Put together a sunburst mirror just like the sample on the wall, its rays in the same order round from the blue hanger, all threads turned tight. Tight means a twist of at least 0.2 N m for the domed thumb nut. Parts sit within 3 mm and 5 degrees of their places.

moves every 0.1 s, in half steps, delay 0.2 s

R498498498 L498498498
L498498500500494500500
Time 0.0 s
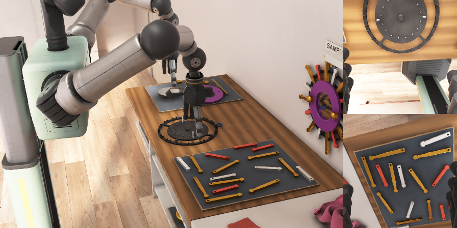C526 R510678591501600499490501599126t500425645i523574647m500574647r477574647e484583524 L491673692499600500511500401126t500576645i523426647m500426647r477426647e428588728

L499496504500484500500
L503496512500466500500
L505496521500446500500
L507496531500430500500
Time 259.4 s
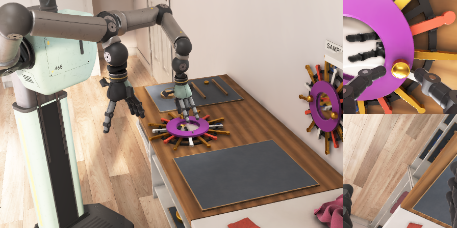C526 R448671592500600499565501576126t500425645i523574647m500574647r477574647e382576564 L502726713500600500459500591038t500529645i523401632m500473646r477398629e483627778

L498500500500392502500
L498502500500412502500
L498502500500438500500
L498502500500466498500
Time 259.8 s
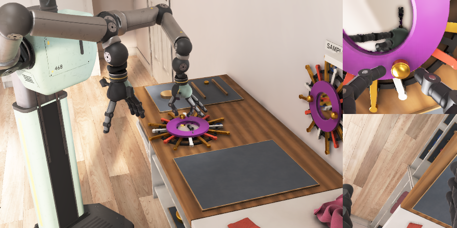C526 R448671592500600499565501576126t500425645i523574647m500574647r477574647e382576564 L502726714500600500402500520038t500529645i523401632m500473646r477398629e483627778

L498500500500488500500
L496498499500498500500
hold
L498498500
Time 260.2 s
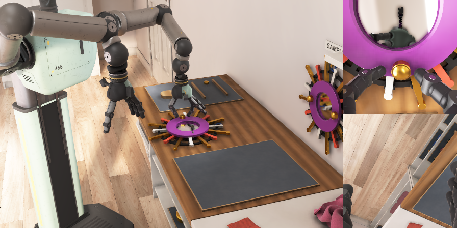C526 R449671591500600499565501576126t500425645i523574647m500574647r477574647e382576564 L502727714500600500400500490038t500529645i523401632m500473646r477398629e483627778

Lt500499500m500501500
L496500501t500496500m500505500
L496502501
L497500503t500496500m500505500
Lt500496500m500505500
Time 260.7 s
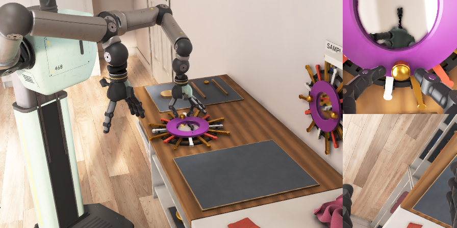C526 R449671591500600499565501576126t500425645i523574647m500574647r477574647e382576564 L502727714500600500400500490036t500528645i523401632m500474646r477398629e483627778

Lt500496500m500505500
L498498498t500496500m500505500
Lt500496500m500501500
L496498501t500496499i500497497m500508497
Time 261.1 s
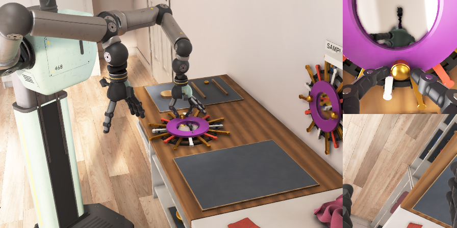C526 R449671591500600499565501576126t500425645i523574647m500574647r477574647e382576564 L502727714500600500400500490025t500523644i523401632m500480647r477398629e483627778

Lt500486495i500499499m500524490r500504503
L498498498500504500500t500476489i500502502m500537479r500506505
L498498498500524500500t500473487i500504503m500541475r500506505
L498498498500548500500t500473487i500505504r500506505
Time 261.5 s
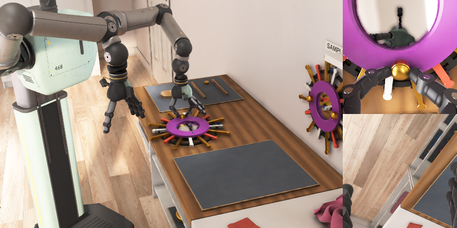C526 R449671591500600499565501576126t500425645i523574647m500574647r477574647e382576564 L502727714500600500400500490021t500521644i523402634m500482646r477400631e483627778

L496498499500578498500i500506504r500506505
L496498499500600498500i500506504r500507505
L496498499502608498500r500507504
L496498499502612500500i500505503
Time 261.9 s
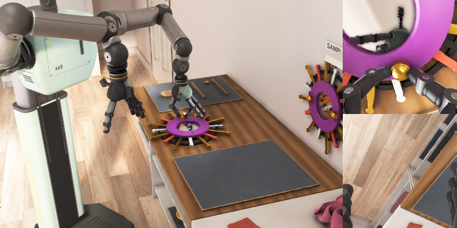C526 R449671592500600499565501576126t500425645i523574647m500574647r477574647e382576564 L502727714500600500406500534020t500520644i523408638m500483646r477406637e483627778

L496498499500614500500i500505503r500505503
L494498499500614500500r500507504
L494498499502614498500i500504502r500507504
L494498499502612498500
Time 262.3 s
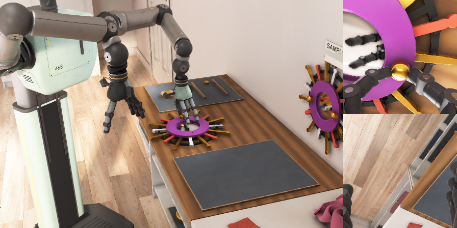C526 R449671591500600499565501576126t500425645i523574647m500574647r477574647e382576564 L502728714500600500453500588020t500520644i523413641m500483646r477413640e483627778

L494498501500612500500
L494498501500614500500i500503501r500502501
L495498503502614498500
L495498503502614498500
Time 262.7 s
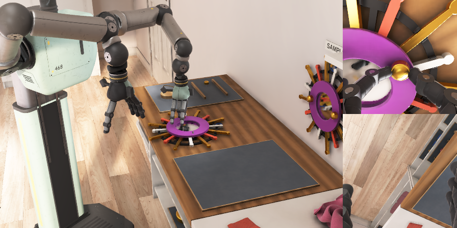C526 R449671591500600499565501576126t500425645i523574647m500574647r477574647e382576564 L502728713500600500544500590020t500520644i523417643m500483646r477419644e483627778

L495498503502610500500i500503501r500502500
L495498503502612500500
L495498505502612498500
L497498505502614498500
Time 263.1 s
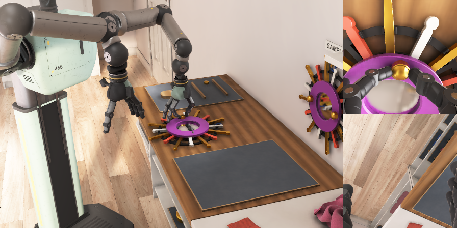C526 R449671591500600499565501576126t500425645i523574647m500574647r477574647e382576564 L502728713500600500596500527020t500520644i523421644m500483646r477422645e483627778

L497498505502612498500
L497498505502612500500
L499498504502612500500
L499498504500614498500
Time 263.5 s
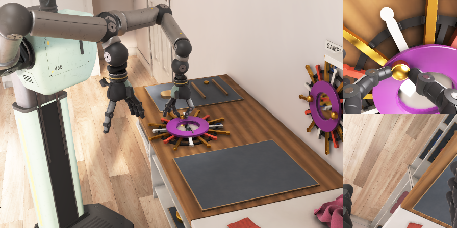C526 R448671591500600499565501576126t500425645i523574647m500574647r477574647e382576564 L502728713500600500584500446019t500520644i523422645m500483646r477422645e483627778

L498498502500612498500
L500498502502612498500
L500498502502610498500
L500498502500612498500
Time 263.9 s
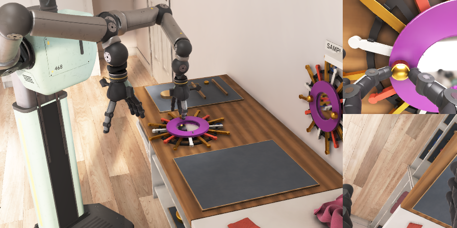C526 R448671592500600499565501576126t500425645i523574647m500574647r477574647e382576564 L502728714500600500515500401019t500520644i523422645m500483646r477422645e483627778

L500498500500612498500
L500498500500610498500
L500498500500590498500
L500498498500564498500
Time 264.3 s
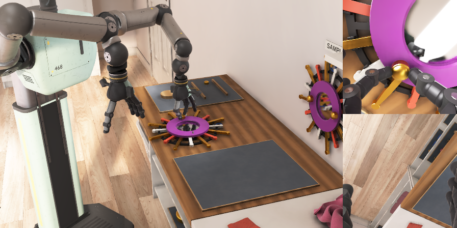C526 R449671591500600499565501576126t500425645i523574647m500574647r477574647e382576564 L502728714500600500446500416019t500520644i523422645m500483646r477422645e483627778

L498498498500536500500
L498498498500512500500
hold
hold
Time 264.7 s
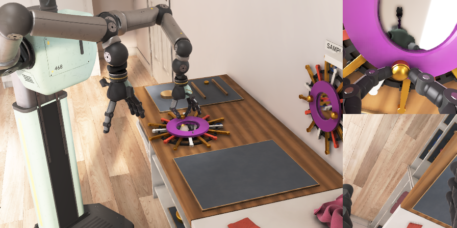C526 R449671592500600499565501576126t500425645i523574647m500574647r477574647e382576564 L502728714500600500411500454019t500520644i523422645m500483646r477422645e483627778

Lt500486495m500522491
L498496498t500501500m500501500
Lm500499500
hold
Lt500500499
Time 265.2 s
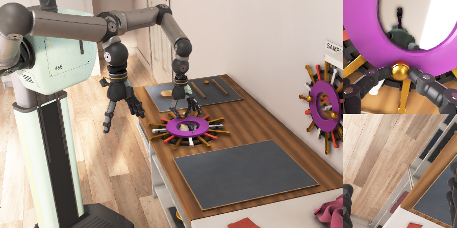C526 R449671592500600499565501576126t500425645i523574647m500574647r477574647e382577564 L502727714500600500411500453022t500521644i523422645m500481647r477422645e483627778

L498498500t500501500i500498499m500500499r500498499
Lt500505500i500497499m500496500r500497499
Lt500508501i500488494m500492500r500488494
Lt500508501i500486492r500486492
Lt500504501i500486492m500496500r500486492
Lt500501500i500487491r500488492
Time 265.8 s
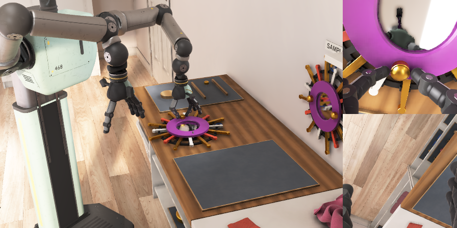C526 R449671591500600499565501576126t500425645i523574647m500574647r477574647e382576564 L502727714500600500411500454028t500524644i523420644m500479646r477420644e483627778

Li500490492r500490493
Lt500499500r500493494
L498496500i500496496
L498494500500488500500i500496496
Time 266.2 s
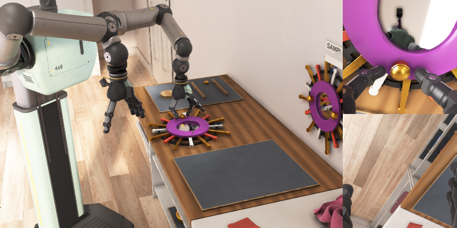C526 R449671591500600499565501576126t500425645i523574647m500574647r477574647e382576564 L502727714500600500411500453039t500529645i523401633m500473646r477402633e483627778

L498492500500466500500i500496496
L498494500500436500500
L496496501500410500500i500494494
L496496501500394500500
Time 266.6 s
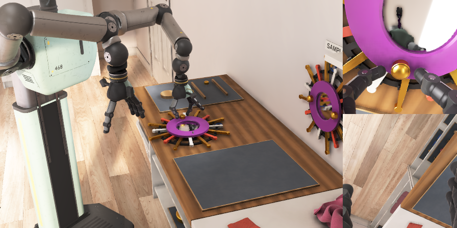C526 R449671591500600499565501576126t500425645i523574647m500574647r477574647e382576564 L502727714500600500418500443038t500529645i523402633m500473646r477398629e483627778

L496498501500388502500
L496498501498388502500i500496496
L498498498500388500500
L498498498500386500500i500496496
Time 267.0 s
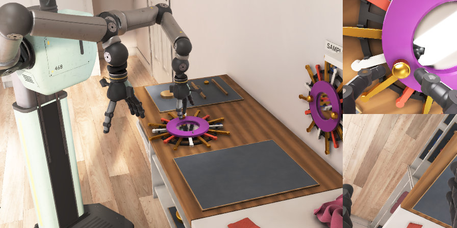C526 R449671591500600499565501576126t500425645i523574647m500574647r477574647e382576564 L502726714500600500479500402038t500529645i523401632m500473646r477398629e483626778

L496498499500386500500i500496496
L496498501500386502500
L498498500498388502500
L498498500498388500500i500496496
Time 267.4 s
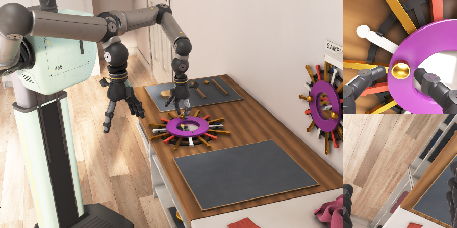C526 R449671591500600499565501576126t500425645i523574647m500574647r477574647e382576564 L502726714500600500559500419038t500529645i523401633m500473646r477398629e483626778

L496496501500386500500
L496496499500386502500
L498498498500388502500
L498498498500388500500i500496496
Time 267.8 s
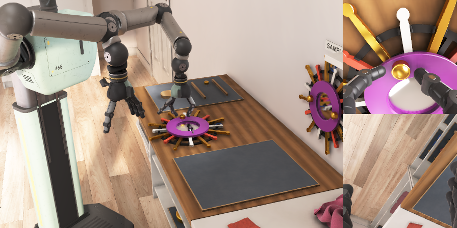C526 R449671592500600499565501576126t500425645i523574647m500574647r477574647e382576564 L502726714500600500600500491038t500529645i523402633m500473646r477398629e483626778

L498498498500386500500
L498498500500386500500
L498500500498388502500
L498502498498400502500i500496496
